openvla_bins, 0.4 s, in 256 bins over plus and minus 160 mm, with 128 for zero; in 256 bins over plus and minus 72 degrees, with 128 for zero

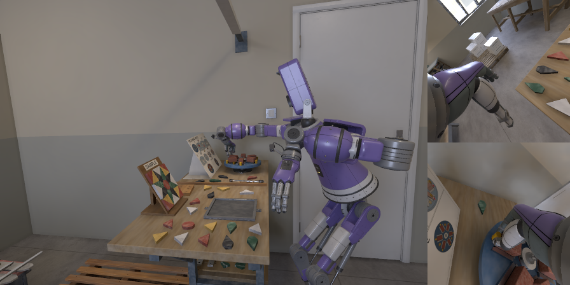R 121 103 1903, 5 99 15, 67 -14 73, 2, tips 15 36 124, 15 61 125, 7 45 63, -10 43 56. L 223 194 823, 5 99 15, 53 -15 83, 96, tips 15 12 123, 21 -106 124, 4 -106 125, -13 -107 122. Base. Camera 480, -5 -99 -15

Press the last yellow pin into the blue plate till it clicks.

127 125 128 128 128 128 0 128 128 128 128 128 128 128 128 128 128 128 128 128 128 128 128 128 128 255 128 128 128 128 128 128 128 128 128 128 128 128 128 128 128
